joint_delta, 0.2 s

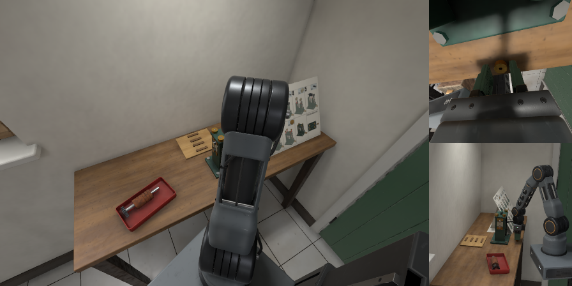R joints 59 18 134 0 28 -41, 225 -272 793, 0 1 -100, -31 -95 0, 34. Torso joints 414. Base. Head -45 46. Camera -4 109 1443, 49 -49 -72, -71 -70 0

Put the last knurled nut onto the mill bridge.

R500527499500472500500 B500500500
